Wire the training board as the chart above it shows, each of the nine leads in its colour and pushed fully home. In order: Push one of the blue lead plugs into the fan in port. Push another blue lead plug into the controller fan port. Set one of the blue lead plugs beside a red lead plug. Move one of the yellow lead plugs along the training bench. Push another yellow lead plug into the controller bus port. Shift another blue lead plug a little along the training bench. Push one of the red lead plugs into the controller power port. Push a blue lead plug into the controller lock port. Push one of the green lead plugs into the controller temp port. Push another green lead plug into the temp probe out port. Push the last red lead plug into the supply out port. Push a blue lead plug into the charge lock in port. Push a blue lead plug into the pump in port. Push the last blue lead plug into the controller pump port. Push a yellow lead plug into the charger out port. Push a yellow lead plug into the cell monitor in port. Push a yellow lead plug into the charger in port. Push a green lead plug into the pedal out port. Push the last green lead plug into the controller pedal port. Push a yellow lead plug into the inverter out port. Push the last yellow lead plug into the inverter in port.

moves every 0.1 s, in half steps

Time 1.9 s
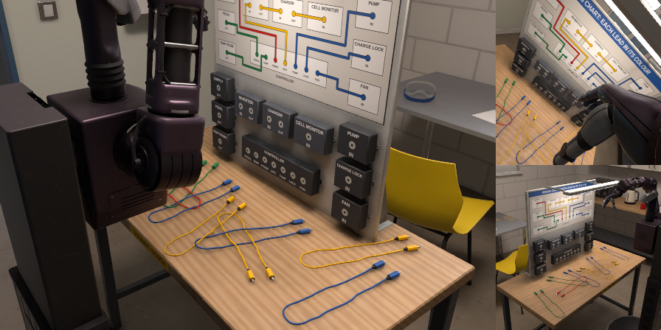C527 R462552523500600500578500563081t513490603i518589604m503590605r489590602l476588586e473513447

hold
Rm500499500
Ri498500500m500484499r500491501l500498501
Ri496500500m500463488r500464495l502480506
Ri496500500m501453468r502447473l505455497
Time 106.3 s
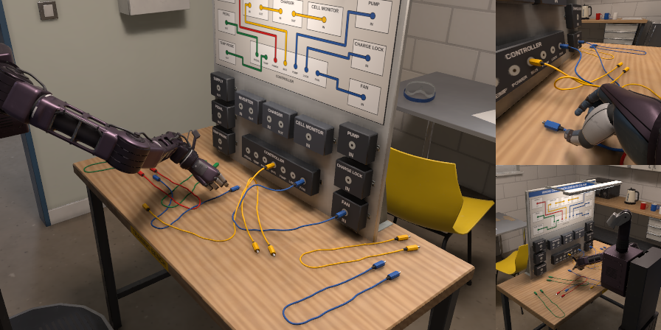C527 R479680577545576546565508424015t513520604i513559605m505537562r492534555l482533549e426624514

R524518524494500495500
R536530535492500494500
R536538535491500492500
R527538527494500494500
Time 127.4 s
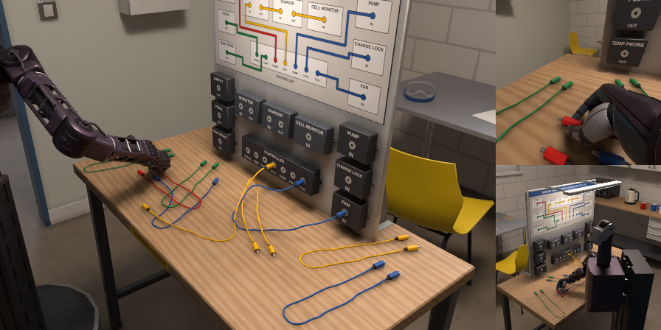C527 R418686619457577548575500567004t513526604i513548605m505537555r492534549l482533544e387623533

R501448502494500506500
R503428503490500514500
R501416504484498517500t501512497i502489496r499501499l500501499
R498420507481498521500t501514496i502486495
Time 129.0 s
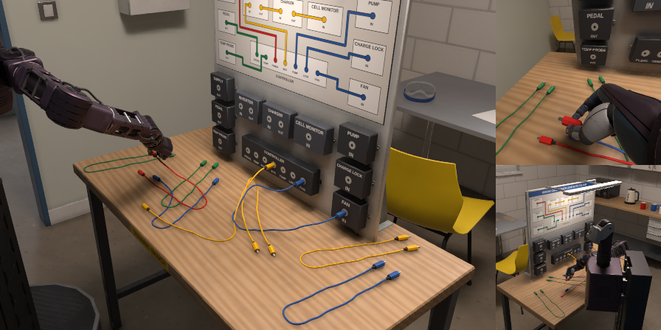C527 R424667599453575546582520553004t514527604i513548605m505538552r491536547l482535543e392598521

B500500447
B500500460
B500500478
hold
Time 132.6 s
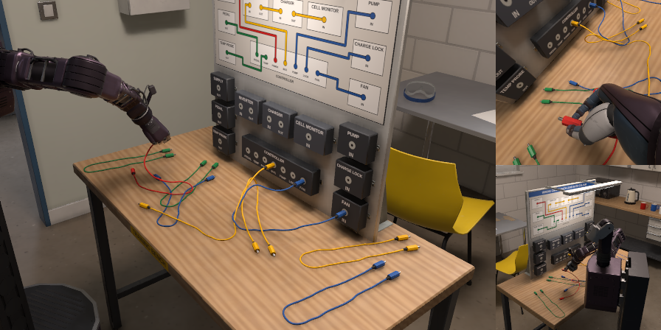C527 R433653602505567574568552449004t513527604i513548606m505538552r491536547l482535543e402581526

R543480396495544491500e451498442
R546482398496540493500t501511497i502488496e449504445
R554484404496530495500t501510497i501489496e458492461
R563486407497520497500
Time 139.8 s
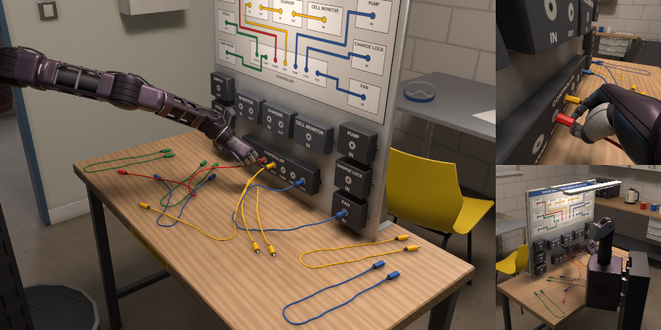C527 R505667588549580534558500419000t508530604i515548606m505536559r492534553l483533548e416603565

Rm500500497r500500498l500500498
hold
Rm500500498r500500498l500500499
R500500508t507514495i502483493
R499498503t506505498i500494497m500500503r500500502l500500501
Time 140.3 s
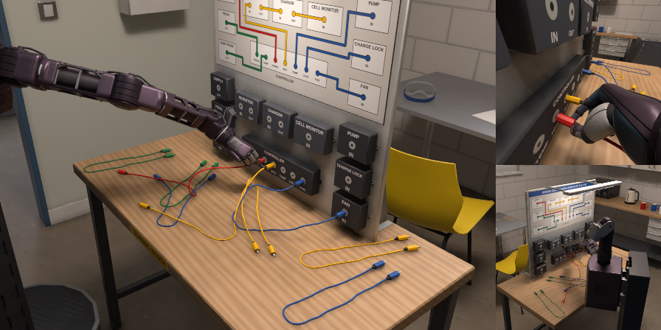C527 R506667588549580534558500419000t507530604i515548606m506536555r492534550l482534545e416603565

R496500501t506495500i499505499m500500505r500500504
R497504503t505493501i499509500m500500505r500500503l501498503
R494504500t505493501i498509500m500500504r500500502
R486502494i498506500r500500502l500499502
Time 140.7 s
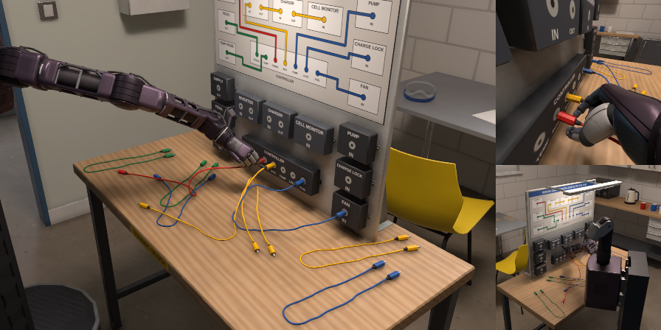C527 R505668588549580535559500419008t512524604i514554605m506536560r492534553l482532548e416603564

R484498490t500498500i499502500
hold
Ri500499500l500501501
hold
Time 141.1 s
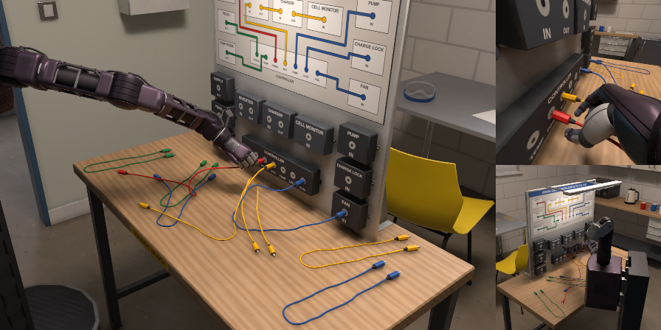C527 R504668587549580535558500419013t513522604i513557605m506536562r492534555l482532549e416601562

hold
Rt500501500
hold
R497498499
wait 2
R496498499
hold
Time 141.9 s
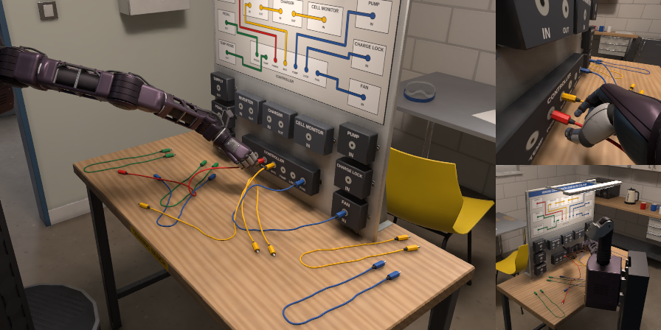C527 R504668586549580535558500419012t513522604i513557605m506536562r492534555l482533550e416601562

hold
R497496503t500504500i501495500
R497496505
Rt500504500i501495500
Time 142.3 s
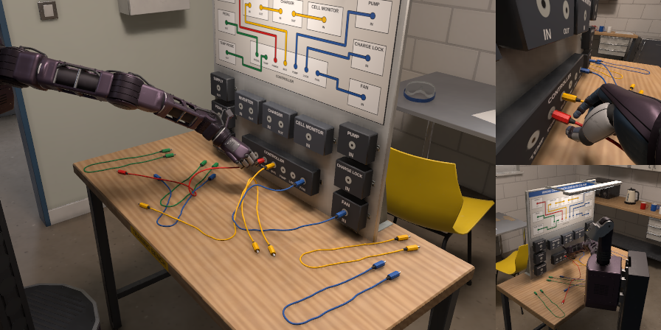C527 R504668587549580535558500419006t513526604i513553605m506536562r492534555l482533550e416601562

Rt500503500i500495500
R496498501t500503500i500495500
Rt500503500i500495500
R503498501t500504500i501494500
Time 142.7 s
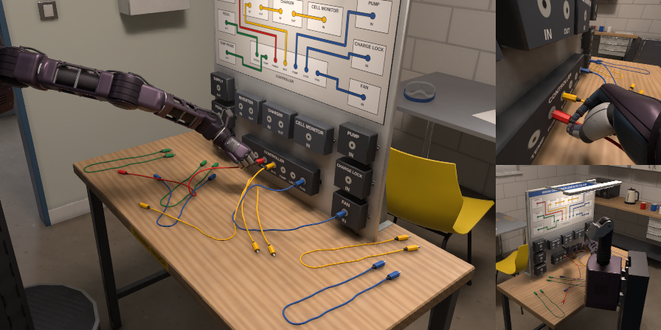C527 R504668587549580535558500419000t513529604i513548606m506536562r492534555l482533550e416601562

R507498502i500497500
R507498508t499501500
R508498512t501506498i502491497m500500499
R507498517t502513495i502486494m500500498r500500498l501500498
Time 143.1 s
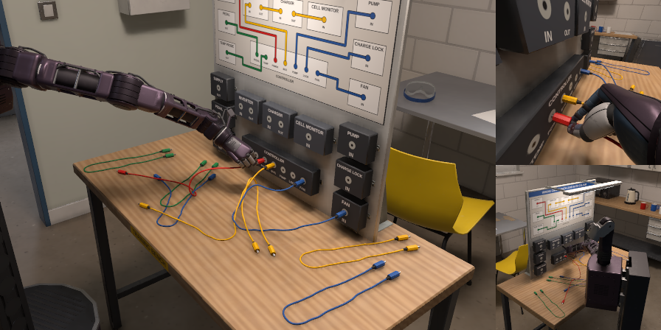C527 R505667586549580534558500418000t512529604i514544606m506536562r492534555l482533550e416602564

R508500520t503520493i504480491m500500497
Ri504480491m500500497r500500497l501500498
Rm500500497l500500498
Rm500500497r500500498l500500498
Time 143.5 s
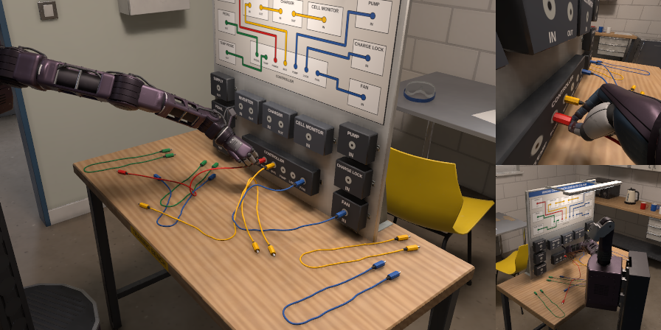C527 R506667587549580534558500418000t511532604i514545606m506536558r492534552l482533547e416603565

R503500516t503518493r500500498l500500498
R503500516m500500497r500500498l500500498
hold
R500500513t503516494i503481492m500500499
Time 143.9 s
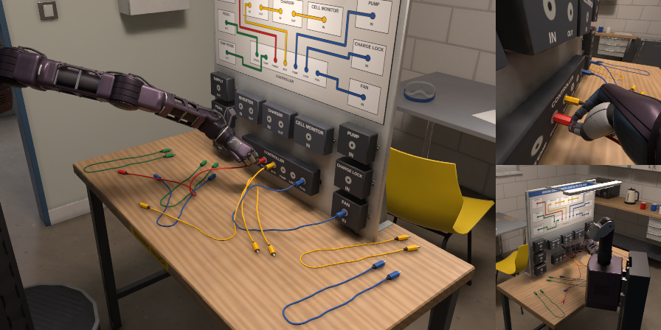C527 R506667587549580534558499418000t511532604i514546606m506536555r492534550l482533545e416603566

R500500506t502505498i501493497m500500503r500500501l501500501
R499500503t502493500i500508499m500500505r500500503l500500503
R498498501t501489500i499512499m500500507
R489496493t501488500i499513499r500499503
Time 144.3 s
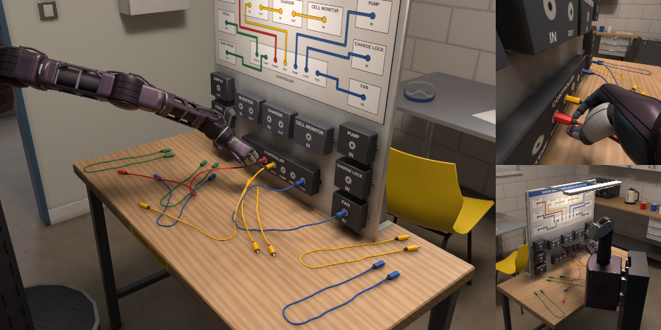C527 R506667588549580535558500419008t513524604i513554605m506536561r492534553l482533548e416602564

R473490479503500501500i499510499m500500502r500500502l500500501
R453482462513500508500t500497500i500503500l500500501
R438478448526500517500r500500501l500500501
R430476442536500527500i500498501r500500501l500500502
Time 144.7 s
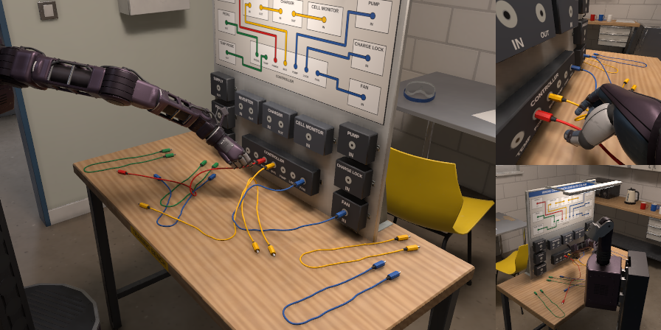C527 R497664580543579544558513419016t513519604i513560605m506536562r492533555l482533549e415595551

R430476442541500531500t500501500
R434478449541498529500e466448418
R445482457537498526500e468464437
R459486469529500518500e476478455
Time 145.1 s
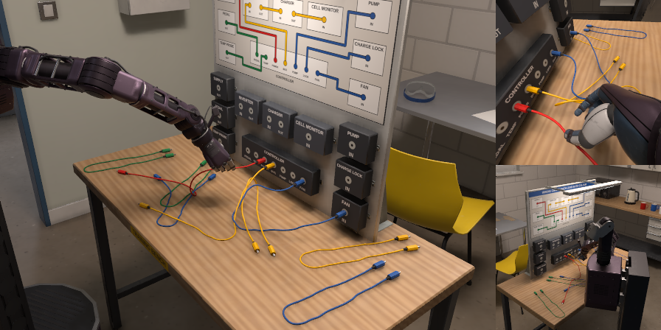C527 R485660571529572563553543427015t513520604i513559606m506536562r492533555l482533550e409584535

Re488484483
R491496499
hold
hold
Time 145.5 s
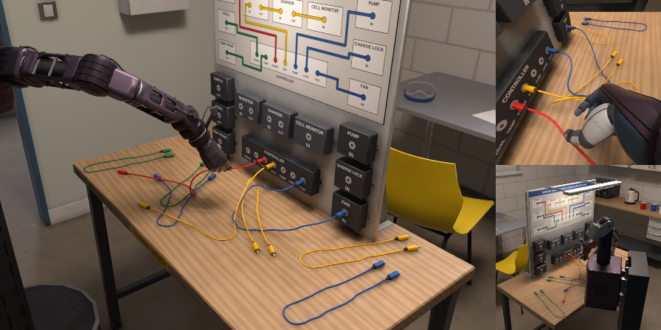C527 R483660569528570566551547428015t513520604i513559606m506536562r492533555l482533550e407582533

hold
hold
B497499502
B489496507
B476492515
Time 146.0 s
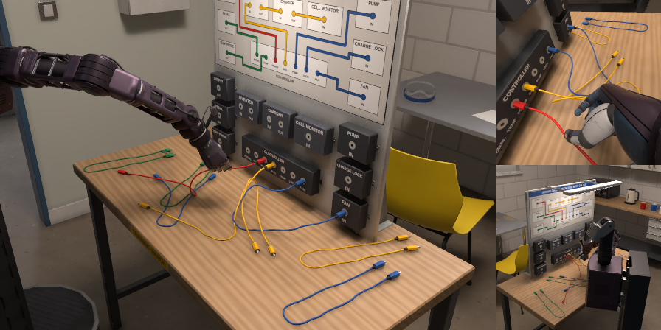C527 R483660570527570566552547429015t513520604i513559606m506536562r492533555l482533550e407582532

B464488522
B454485529
B447482534
B442480537
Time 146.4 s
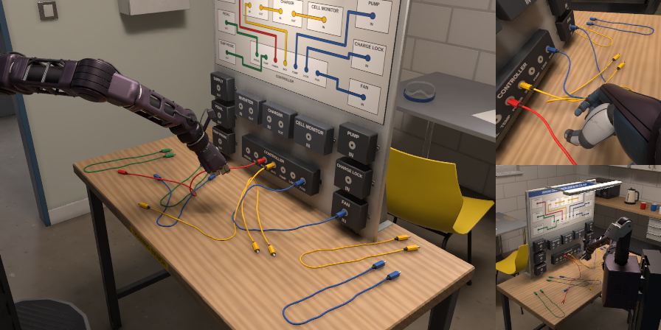C527 R481660564520570568559547434015t513520604i513559606m506536562r492533555l482533550e409582521

B441479538
B442479538
B446481535
B451484531
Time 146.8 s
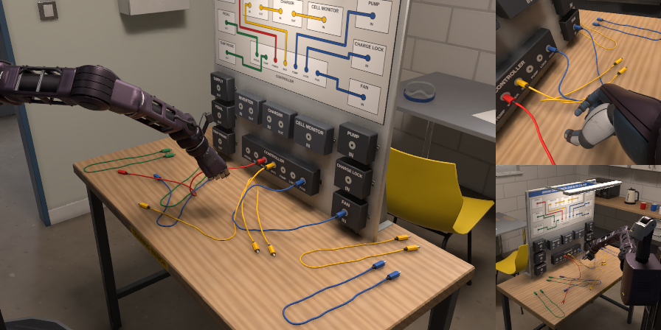C527 R480660558513570570565547441015t513520604i513559606m506536562r492533555l482533550e413582508

B461487525
B472490518
B484495510
hold
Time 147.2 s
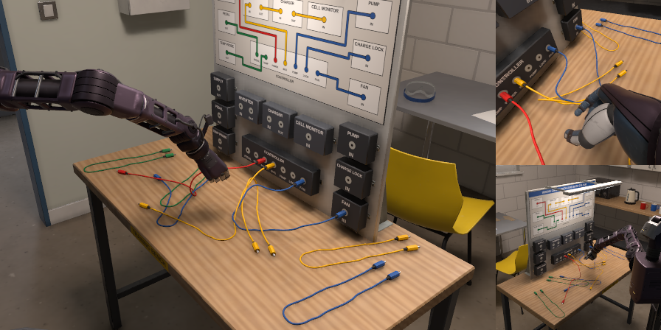C527 R480660556510570571568547444015t513520604i513559606m506536562r492533555l482533550e416582501

hold
hold
hold
hold
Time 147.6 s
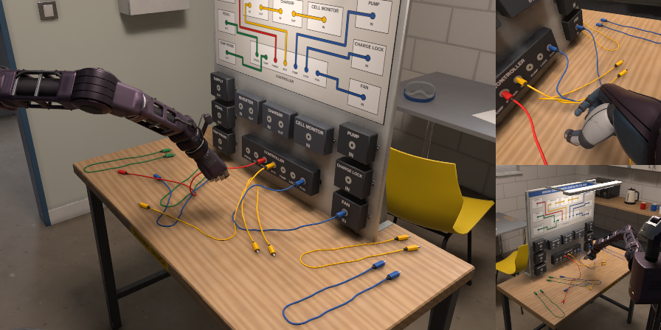C527 R479660556510570571568547444015t513520604i513559606m506536562r492533555l482533550e415582501

R486500523499498496500
R472500551495496491500
R457500578492494488500
R451500591491494484500
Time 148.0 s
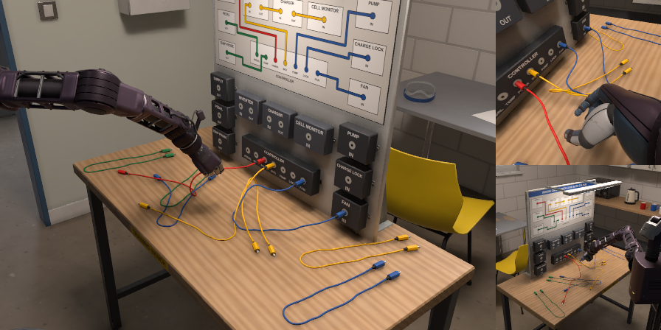C527 R474660566512572568572541444015t513520604i513559606m506536562r492533555l482533550e416583503

R447500600492494482500
R449504600492494482500
R451516597490492480500
R457536591489492478500
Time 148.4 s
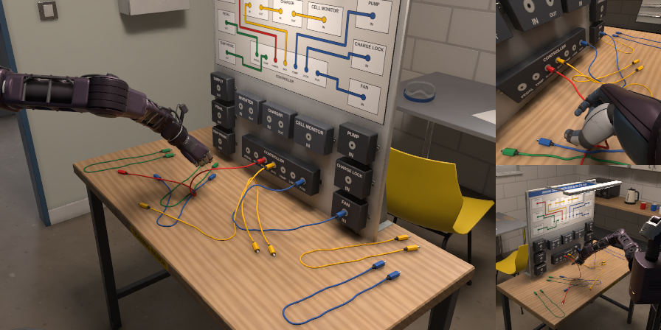C527 R465662585518574564580527446015t513520604i513559606m506536562r492533555l482533550e418589513

R470562570487496477500
R483580547486498475500
R493578525487498479500e489566558
R497564511491500484500e486560536
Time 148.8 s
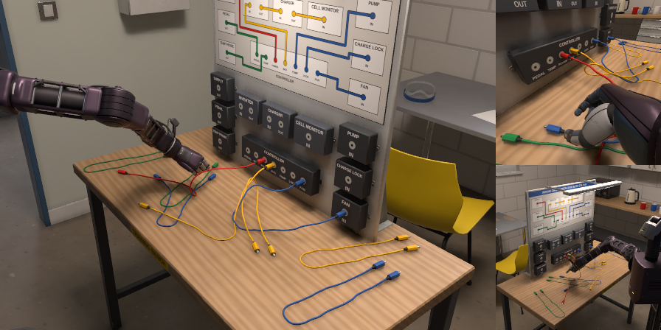C527 R462677594528576558583510446015t513520604i513559606m506536562r492533555l482533550e417601528

R499538498e491538511
hold
hold
hold
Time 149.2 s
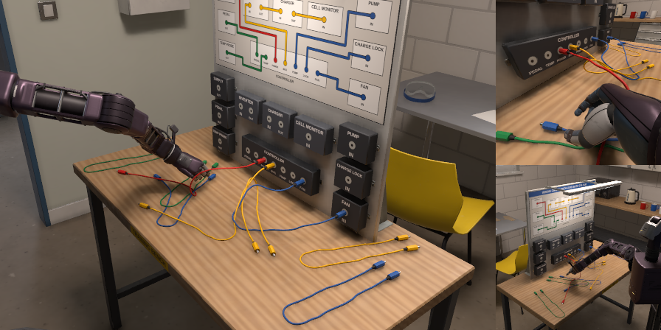C527 R462680594530576557583508445015t513520604i513559606m506536562r492533555l482533550e416606530

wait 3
R498498501
hold
hold
R507508517497494497500
R516518533496490493500
R523530547495488489500
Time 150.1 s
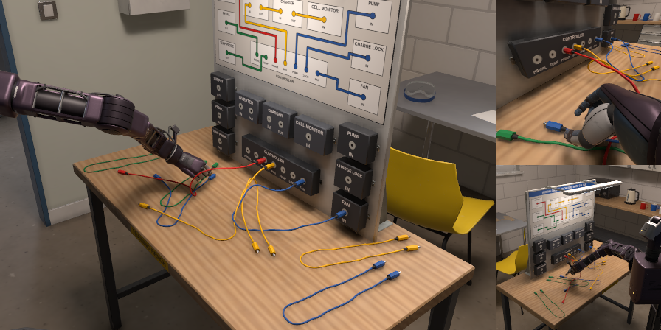C527 R464682597530577557585506448015t513520604i513559606m506536562r492533555l482533550e415608532

R526536549495488489500
R518538536496492493500
R510534520499496496500
R502520506499498498500
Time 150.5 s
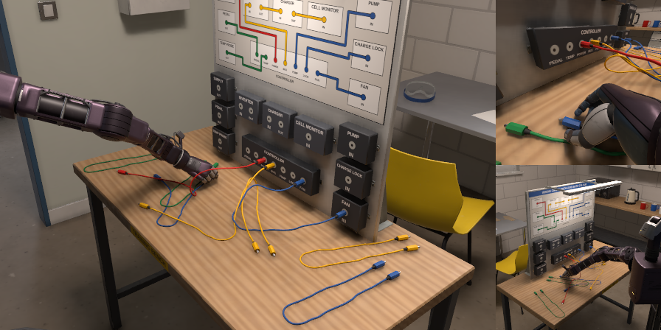C527 R468689604530577557588500453015t513520604i513559606m506536562r492533555l482533550e410616541

hold
R497500499
hold
hold
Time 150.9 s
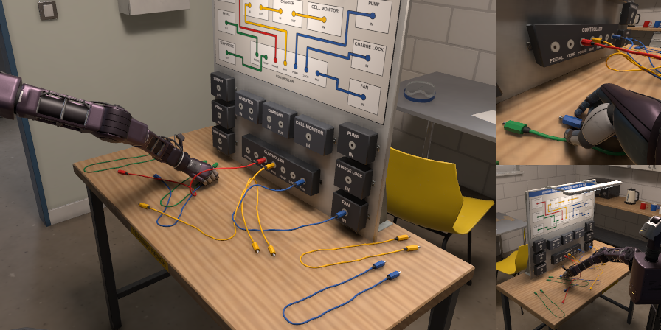C527 R468690604530577557588500453015t513520604i513558606m506536562r492533555l482533550e410617542

hold
hold
Rt499504501i500494500
hold
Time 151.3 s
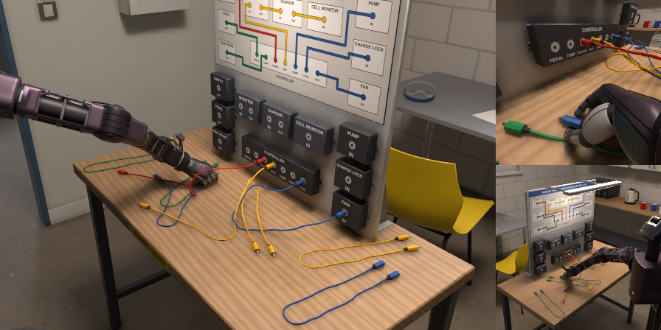C527 R468690604530577557588500453013t513521605i513556606m506536562r492533555l482533550e410617542

Rt499505500i500493500
Rt500507499i501493499
Rt499507499i501493499
Ri501494500
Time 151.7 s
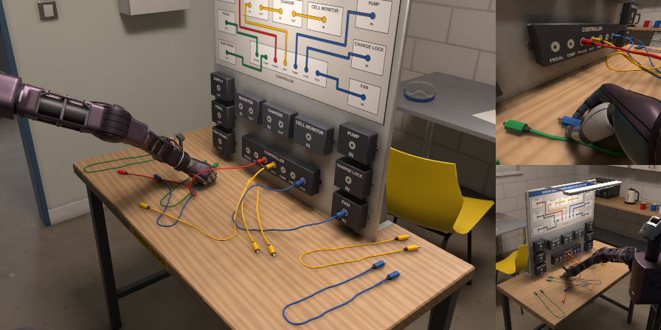C527 R468690604530577557588500453005t514525605i513550606m506536562r492533555l482533550e410617542

Rt499506498i500495498
Rt500515495i502486494m500500498r500501498l500500498
Rt502523490i504479489m500500497r500500497l501500498
Rt502522491i504481491
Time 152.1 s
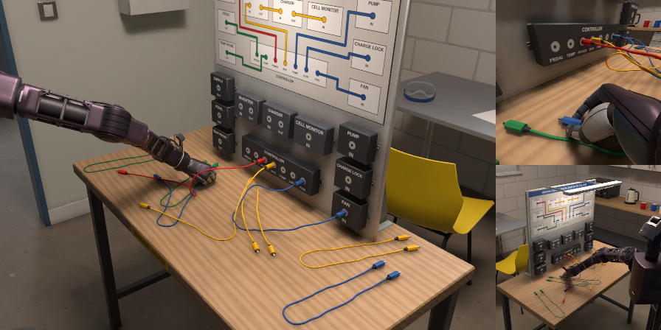C527 R468690604530577557588500453003t514527604i513548605m506536560r492534553l482533548e410617542

Rt500514495i502488495m500500497r500500498l501501498
Rt500510497i502491497r500500498
Rm500500497r500500498l500500498
R497496499r500500498l500500498
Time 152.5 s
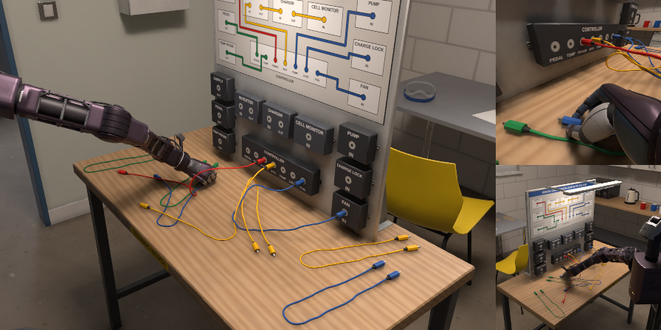C527 R468690604530577557588500453003t514527604i514549605m506536557r492534551l482533546e410617542

R496492499m500500497r500500498
R495486497
R492478496m500500498r499501498l500500498
R491466492
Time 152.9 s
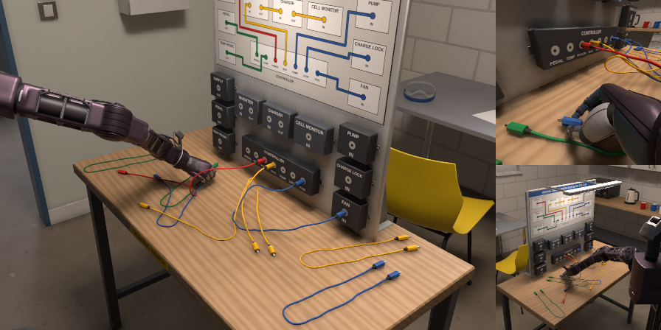C527 R468687604530577557588500453003t513527604i514549605m506536554r492534548l482534544e411616540

R488454489501500502500
R487434477503500503500t502510497m500501499r500501499l500501499
R484414467504500507500t502511497i501489496
R481402458505500511500t502514496i501487495r500501499
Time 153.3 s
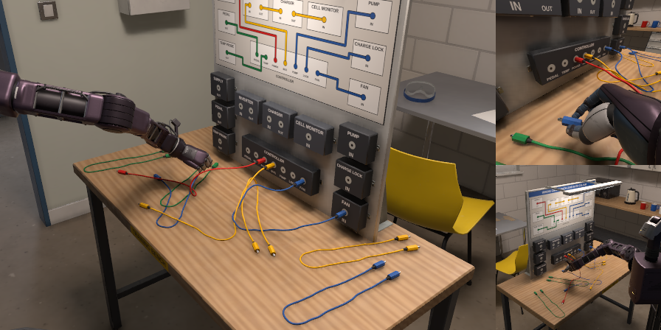C527 R465674599528576558588503453004t513527604i514549605m506537553r492535547l482534543e416606532

R479398454506500513500t503516495i502485494r500501499l500501500
R481398452506500513500t503518493i503483492
R481400452509498514500t503520492i504480491
R471404453510496518500t503522491i504479490
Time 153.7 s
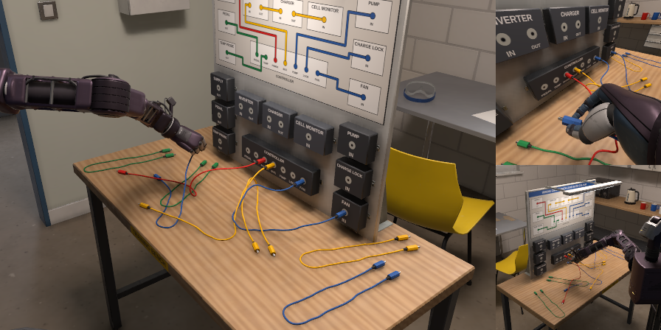C527 R461654590521576562588514454003t514527604i513548605m506537553r492536547l482535543e418590517

R455412455512496524500i504479490
R430436470514492531500
R413464483518490536500
R408484495518488536500
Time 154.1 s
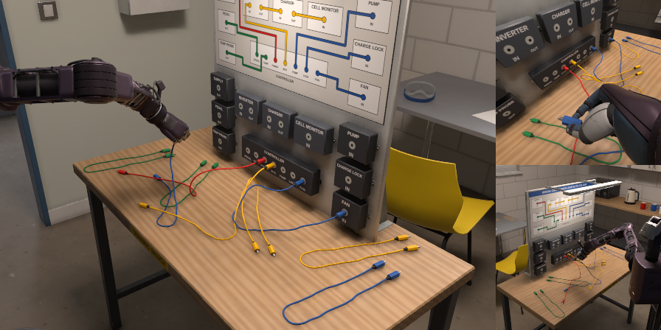C527 R447643584503571570585536460003t514527604i513548605m506537553r492536547l482535543e416577504

R420496498514490531500
R448500502508492520500
hold
R494500502t502519493i503482492
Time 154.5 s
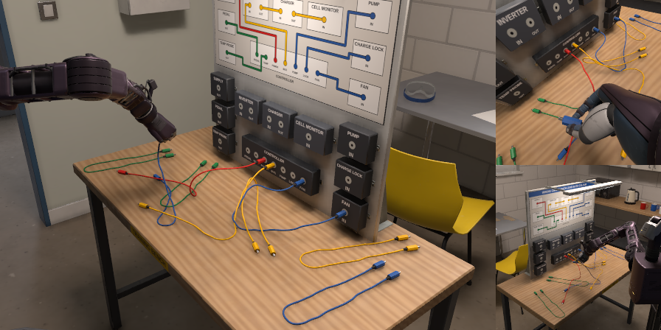C527 R438643584492567573581547466003t514527604i514548605m506537553r492536547l482535543e414574500

Rt502512496i502489496
Rt501509497i500491496
Rt503509497i499490496
hold
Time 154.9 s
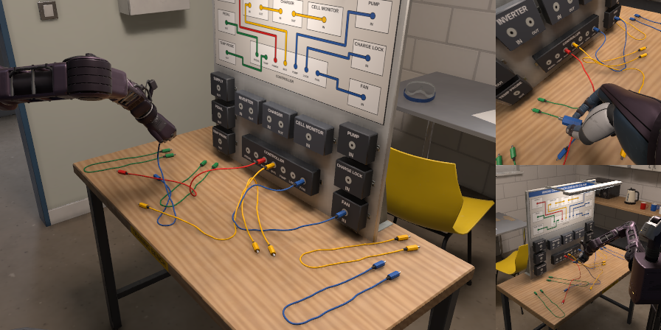C527 R438643584492567573581547466004t514527604i513549605m506537553r492536547l482535543e414574500

Ri501491497 B502499497
B508497488
B518495474
B528491459
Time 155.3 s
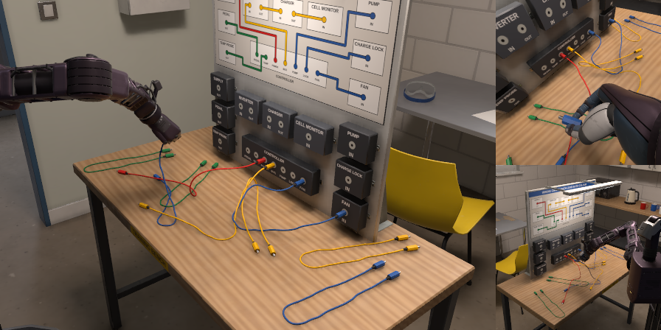C527 R444642581496567574579547462004t515527604i513549605m506537553r492536547l482535543e415574499

B536488447
B543485437
B547483430
Rt500509498i502490497 B549482426
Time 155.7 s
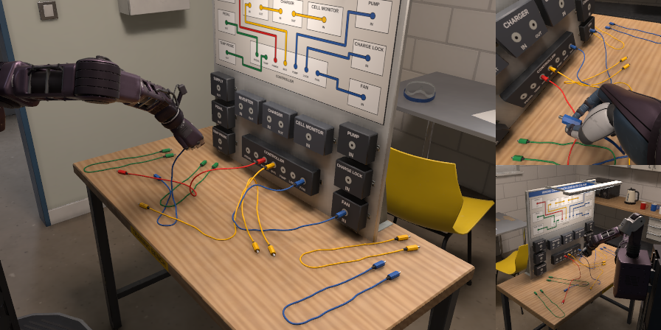C527 R465643569510568573571547447004t515527604i513549605m506537553r492536547l482535543e420574495

B549482426
B546483431
B541485438
B535488447
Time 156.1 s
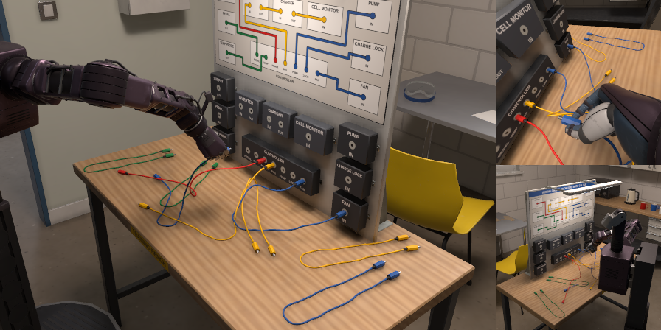C527 R484643553524568570558547434004t515527605i514549605m506537553r492536547l482535543e425574488

B527491460
B518494473
B508497488
hold
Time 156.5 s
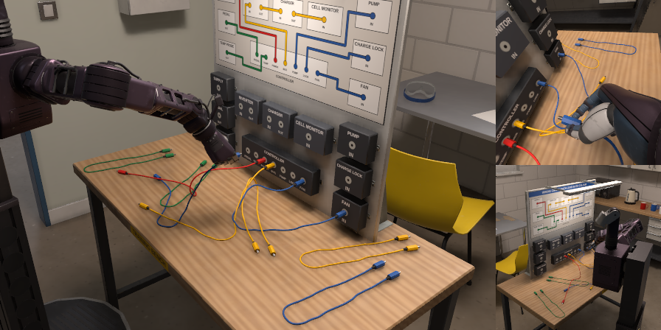C527 R490643546529568568554547430004t515527605i514549605m506537553r492536547l482535543e426574485

hold
hold
hold
hold
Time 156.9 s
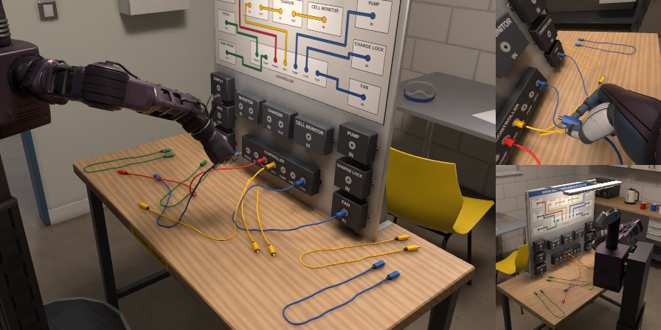C527 R489643546529567568554547430004t515527605i514549605m506537553r492536547l482535543e426574485

R517514507492500494500
R536532514484500488500
R557550520476500482500
R570560524470502478500t500513496i501488495
